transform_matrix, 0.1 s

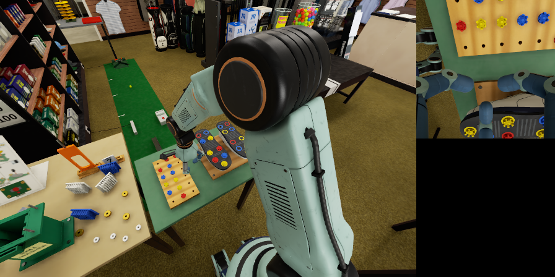R 416 141 177, 0 -1 -100, 91 -42 0, 34, tips 0 -25 132, 22 12 133, -22 13 133. Base. Camera 45 184 773, 62 -22 -76, -34 -94 0
matrix: 0.425 0.905 -0.002 0.416 0.905 -0.425 -0.006 0.141 -0.007 0.001 -1.000 0.177; gripper: 0.034; thumb: 0.000 -0.025 0.132; index: 0.022 0.012 0.133; middle: -0.022 0.013 0.133
base: 0.000 0.000 0.000

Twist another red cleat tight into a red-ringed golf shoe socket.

matrix: 0.185 0.983 -0.009 0.380 0.983 -0.185 -0.005 0.177 -0.006 -0.008 -1.000 0.149; middle: -0.021 0.014 0.132
